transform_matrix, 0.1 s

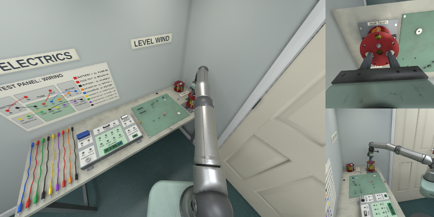R 784 -91 127, 9 7 -99, -58 81 1, 44. Head 2 45. Camera 14 153 719, 70 3 -71, 4 -100 0
matrix: -0.810 -0.580 0.086 0.784 -0.576 0.814 0.069 -0.091 -0.109 0.006 -0.994 0.127; gripper: 0.044
head: 0.039 0.792

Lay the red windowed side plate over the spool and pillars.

matrix: -0.809 -0.581 0.085 0.784 -0.577 0.814 0.068 -0.091 -0.109 0.006 -0.994 0.122; gripper: 0.034
